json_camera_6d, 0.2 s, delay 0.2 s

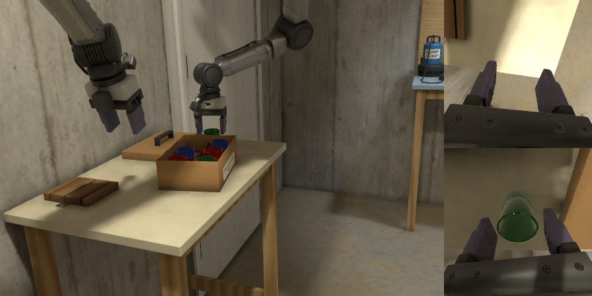R -34 -59 1405, 5 96 29, -97 -1 22, 65. L -201 -50 920, 18 82 55, 91 8 -41, 55. Base. Camera 426, -5 -95 -29
{"right": {"position": [-0.034, -0.059, 1.405], "rotation": [-0.217, 0.291, -0.932, -0.975, -0.012, 0.223], "gripper": 0.065}, "left": {"position": [-0.201, -0.050, 0.920], "rotation": [0.375, -0.570, 0.731, 0.910, 0.077, -0.408], "gripper": 0.055}, "base": [0.000, 0.000, 0.000]}

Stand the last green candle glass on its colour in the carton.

{"right": {"position": [-0.033, -0.058, 1.405], "rotation": [-0.216, 0.292, -0.932, -0.975, -0.012, 0.223], "gripper": 0.047}, "left": {"position": [-0.201, -0.050, 0.920], "rotation": [0.375, -0.571, 0.730, 0.910, 0.076, -0.408], "gripper": 0.055}, "base": [0.000, 0.000, 0.000]}
